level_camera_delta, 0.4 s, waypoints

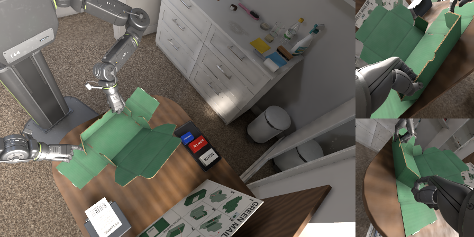R -259 848 259, 10 99 3, 96 -10 25, 0, tips 28 65 79, 24 92 102, 5 34 53, -8 32 50, -19 31 46. L -115 839 475, -6 99 8, -59 -10 80, 0, tips 16 -27 104, 17 -37 104, 4 -35 100, -10 -38 103, -24 -40 92. Base. Camera 888, 19 86 48, 98 -22 0

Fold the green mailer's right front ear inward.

R543501536500490499500t500500500i499501499m500500500r500500500l500500500 L500508500500500500500t501469485i498514492m500500501r500500500l500500500 B500500500
